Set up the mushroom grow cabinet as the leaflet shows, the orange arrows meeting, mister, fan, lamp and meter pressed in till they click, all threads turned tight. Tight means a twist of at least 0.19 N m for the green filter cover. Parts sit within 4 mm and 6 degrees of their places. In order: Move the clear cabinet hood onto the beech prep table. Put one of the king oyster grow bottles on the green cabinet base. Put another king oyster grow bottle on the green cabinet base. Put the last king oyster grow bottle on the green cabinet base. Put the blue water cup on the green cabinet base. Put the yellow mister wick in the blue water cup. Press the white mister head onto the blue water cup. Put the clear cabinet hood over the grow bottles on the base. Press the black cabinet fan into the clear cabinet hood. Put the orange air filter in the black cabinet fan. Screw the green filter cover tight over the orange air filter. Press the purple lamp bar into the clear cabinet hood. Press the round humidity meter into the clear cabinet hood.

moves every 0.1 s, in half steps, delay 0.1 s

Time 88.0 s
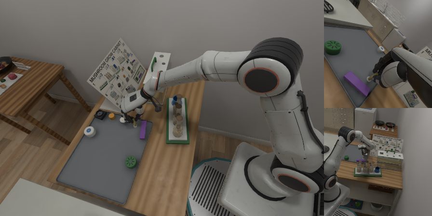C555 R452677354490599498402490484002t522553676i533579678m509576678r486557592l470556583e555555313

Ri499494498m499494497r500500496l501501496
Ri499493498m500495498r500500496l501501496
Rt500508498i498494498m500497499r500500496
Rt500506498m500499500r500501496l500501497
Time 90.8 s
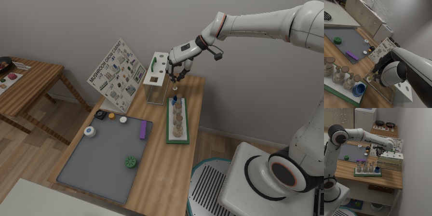C555 R514636388489599500401489499000t522555676i534579678m509573677r485561580l469559572e589539303

R517586507502504498500
R509570503
R504542499
R504518497
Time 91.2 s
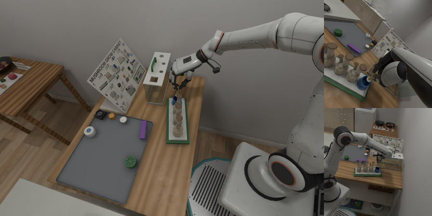C555 R517653390490599500401490501000t522555676i534579678m509573677r485561580l469559572e588541310

hold
Ri497490496m500498499
hold
hold
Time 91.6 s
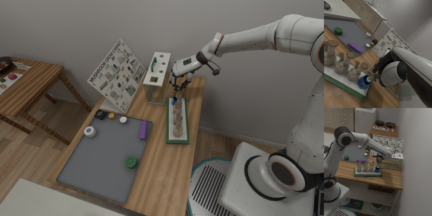C555 R517654390490599500401490501000t522555676i534578678m509573677r485561580l469559572e588542311

R498510500496500501500t501507497i498492497m499500500
R498524500494500501500
R500532500494500501500
R502532498t501508498m501500500
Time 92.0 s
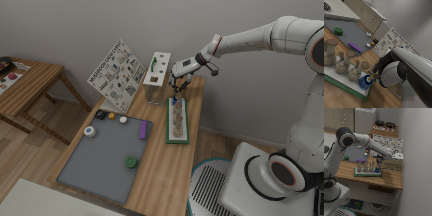C555 R517658390489599497401489501000t522554676i534578678m508573677r485561580l469559572e586543314

R502532498
R502532498
R502532498
R502532498
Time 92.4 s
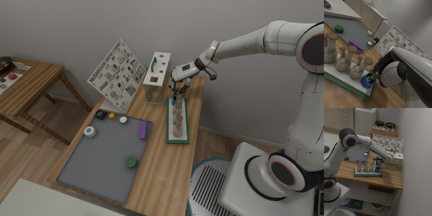C555 R517665390489599496401489501000t522555676i534578678m509573677r485561580l469559572e586545317

R500530498
R502526498
R502514498
hold
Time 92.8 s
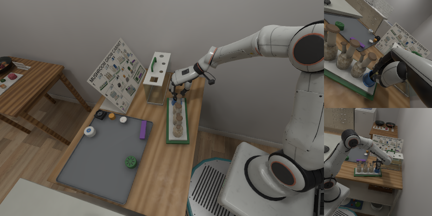C555 R517671390489599496401489502000t522555676i534578678m509573677r485561580l469559572e584547321

hold
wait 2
Rt501504499i499496499
Rt501500500i500499500
Rt500499500i500501500m500501500
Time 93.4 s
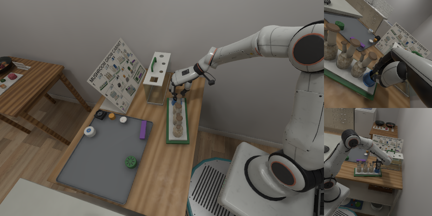C555 R517671390489599497401489502000t522554676i534579678m509573677r485561580l469559572e584547320

Rt499498500i500501500m500502500
Rt499498500i499502499m500503500
Rt500497500i499502499m500504500
Rt500496500i499505499m500512501r500497504l501497503
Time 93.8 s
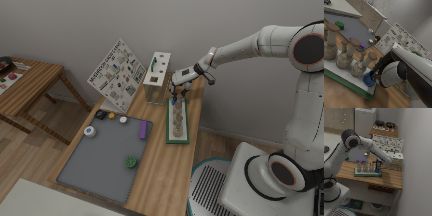C555 R517671390489599497401489502004t522552676i534581679m509574677r485561580l469559572e584547320

Rm500513501r501496505l501497505
Rm500513501r500497509l501497508
Rm500509501r500499506l501499506
Rl501499504
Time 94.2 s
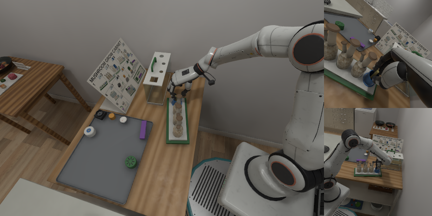C555 R517671390489599497401489502017t521549676i533587678m509588678r486557587l469556579e584547320

Ri500498500m500497500r500500503l501500502
Rm500495500r500500503l500500503
Rm500495500r500500503l500500503
Rr500500503
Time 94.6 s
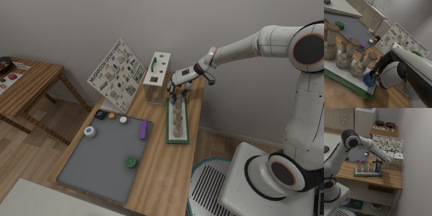C555 R517671390489599497401489502016t522548676i533585678m509587678r486557591l470555582e584547320

R500490500t500495500i500505500m500504500
R500462500500502500500t500489500i500511500m500510500
R497432496500504500500t500484500i500515500m500515500
R491406493500506498500t500482500i500517500m500517500
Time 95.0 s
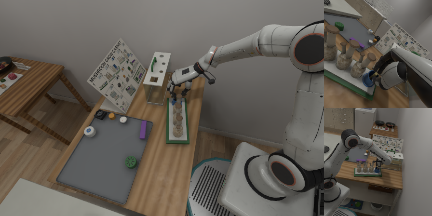C555 R517666390489599497401489503029t522541676i533592678m509592678r486557593l469555584e586545316

R480396489498508498500t500482500i500517500m500518500
R461396484496508499500t500483500i500517500m500517500
R446410478495508497500
R427428471497508496500
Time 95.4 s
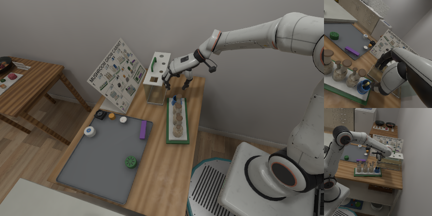C555 R512647388489599496401490508068t521522677i533611678m509612678r486557593l469555584e587541308

R412446465498508498500
R403464460498508500500
R399480459498510500500
R396492457498510500500
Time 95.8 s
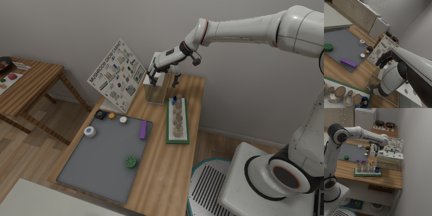C555 R494635381492599494401493514079t521516677i533617678m509617678r486557593l469555584e584539302

R399498459498508500500
R396498457498508502500
R397498459498510502500
R399500459498510502500
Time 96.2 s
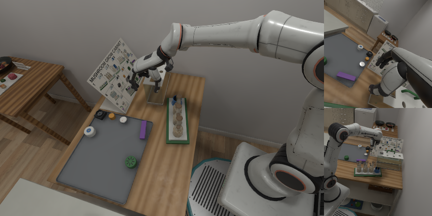C555 R468634371493599492403495522079t521516677i533617678m509617678r486557593l469555584e574542303

R397500459498510502500
R399500459498508502500
R399498459498508502500
R397500459498510502500
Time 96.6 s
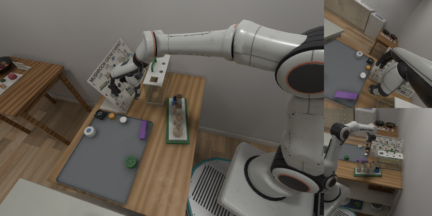C555 R448634363493599490404496528079t521516677i533617678m509617678r486557593l469555584e565545303

R397500459498510502500
R397504459498510502500
R399510461498510502500
R399520459498508502500
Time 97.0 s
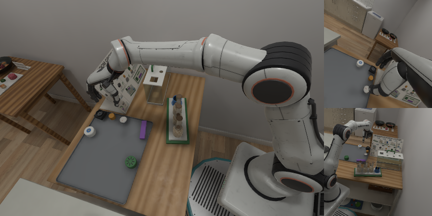C555 R426634354493599489406498535079t521516677i533617678m509617678r486557593l469555584e552553304

R403532462500508502500
R410548465498510502500
R420564470498510502500
R433584474498510502500
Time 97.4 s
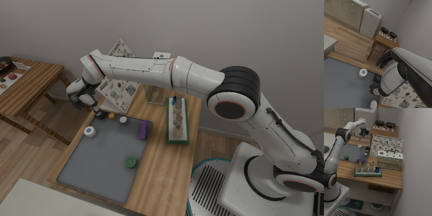C555 R404641345493599487409499541079t521516677i533617678m509617678r486557593l469555584e536568304

R446596480498510502500
R464602487498510502500
R479600493498508502500
R492586499498506502500
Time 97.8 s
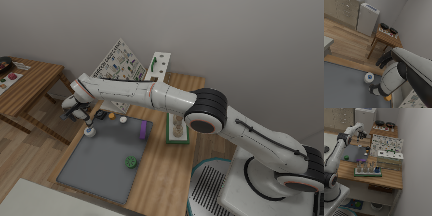C555 R391662340493599486413501549080t521516677i533617678m509617678r486557593l469555584e524586303

R498564502498504502500
R503530504
R504508501500502502500
hold
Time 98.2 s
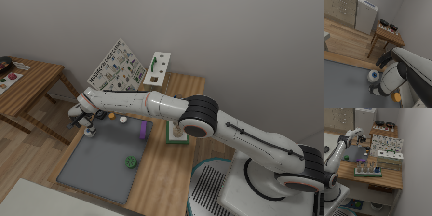C555 R390674339492599485414501551080t521516677i533617678m509617678r486557593l469555584e522589304

hold
hold
hold
R505498503
hold
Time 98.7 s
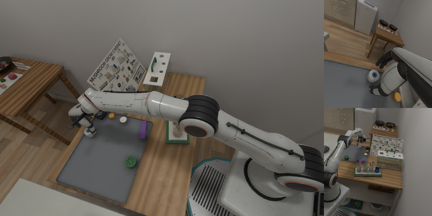C555 R390674339492598485414501551080t521516677i533617678m509617678r486557593l469555584e522589303

hold
hold
R493514507t500505500i500496500m500496500
R484534513i500495500m500495500
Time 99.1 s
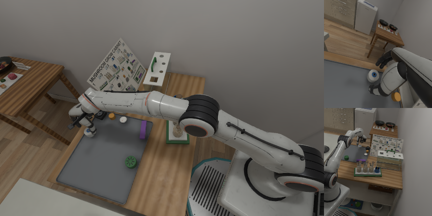C555 R389674340491599485414500551078t521517677i533616678m509617678r486557593l469555584e522591304

R484554513m500495500
R489556510500500502500t500504500i500499500m500499500
R497544505t500501500i500499500m500499500
R500532502t500503500i500498500m500498500
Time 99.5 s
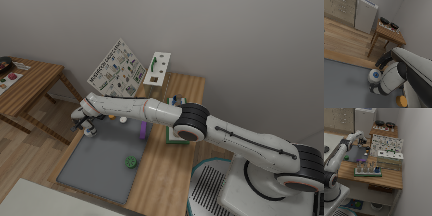C555 R386685342492599485414501551069t522522677i533612678m509612678r486557593l469555584e519601305

R502514502t500499500i500499500m500499500
R502504502
hold
hold
Rt500503500i500498500m500497500
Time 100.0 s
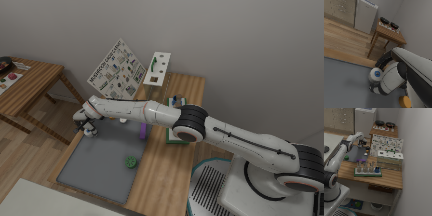C555 R386688342491598485414500551068t522521677i533611678m509611678r486557593l469555584e518603306

Rt500505500i500495500m500495500
hold
Rt500504500i500496500m500495500
Rt500504500i500496500m500495500
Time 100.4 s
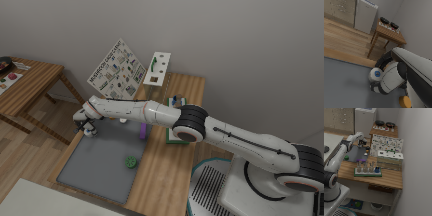C555 R386688342491598485414500551059t522526677i533606678m509606678r486557593l469555584e518603306

Ri500496500m500495500
Rt500504500i500496500m500495500
Rt499504500i500496500m500495500
Rt499499500i500496500m501500500
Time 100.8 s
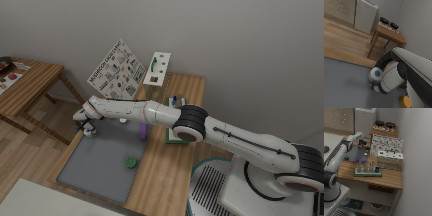C555 R386688342491599485414500551051t522529677i533602678m509601678r486557593l469555584e518603306

Ri500496500m500501500
Rt500505499i500499500m500497499
Rt501514498i500498499m500493498r500500497l501501497
Rt502521496i499494498m500490497r500500496l501501496
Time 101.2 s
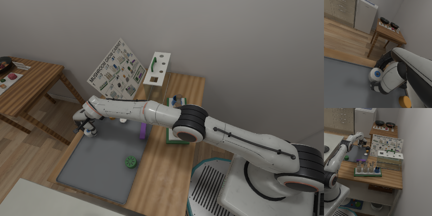C555 R386688342491598485414500551050t521528677i533600678m509600678r486557593l469555584e518603306

Rt502520496i499492498r500500496
Rm499490497r500500496l501501496
Rr500500496
Rr500501496l501501497
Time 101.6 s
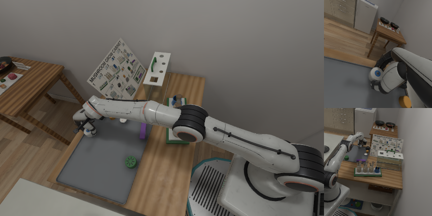C555 R386689342491599485414500551047t522531676i533600677m509600678r486557588l470557579e518603306

Rr500501496l500501497
hold
R504492499r500501496l500501497
R504468499
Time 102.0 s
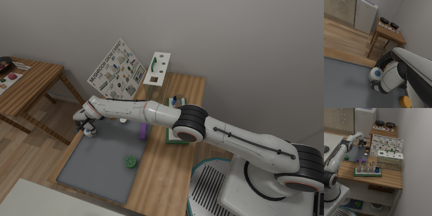C555 R386688342491599485414500551047t522531676i533600677m508600678r486558584l470558576e518603306

R504436499r500501497l500501497
R507406503r499502498
R511392504500502500500
R519390505500504500500
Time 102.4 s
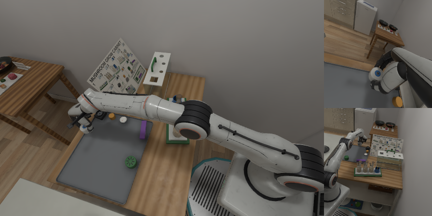C555 R386674343491598485414499551047t522531676i533600677m508600678r486560580l469559572e520597305

R528388508
R541392514500502498500
R551400518500504498500
R566412524
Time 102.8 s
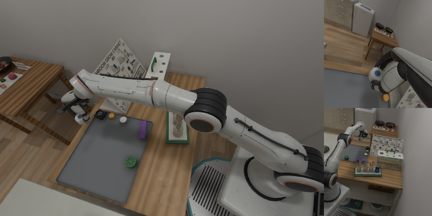C555 R394649345490598486416499554047t522531676i533600677m508600678r486560580l469559572e528578304

R579420526500502498500
R590436531500502498500
R596450534500502498500
R603464537499502496500
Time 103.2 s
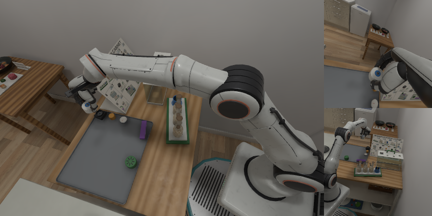C555 R409636351489598486417498556047t522531676i533600677m508600678r486560580l469559572e539564303

R607474538499502496500
R607486538499502496500
R609492540500502498500
R609496538498504498500
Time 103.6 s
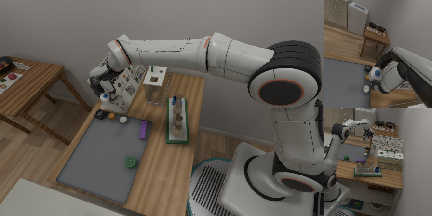C555 R434631360489599487418498557047t522531676i533600677m508600678r486560580l469559572e559548301

R611500537
R607500536499502496500
R607500538
R607498538499502496500
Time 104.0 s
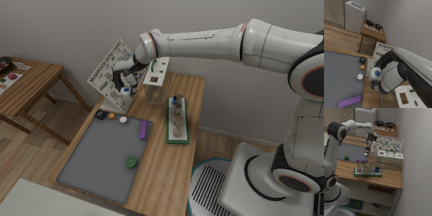C555 R454631367489599487420499559047t522531676i533600677m508600678r486560580l469559572e569543299

R607500538500504498500
R609500538
R609500538499502496500
R609500538499502496500
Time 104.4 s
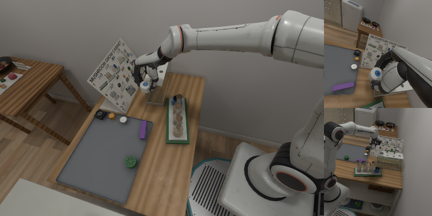C555 R477631375488599488421498561047t522531676i533600677m508600678r486560580l469559572e581538296

R605502538500502498500
R607512538500504498500
R603526535
R592548530499502496500
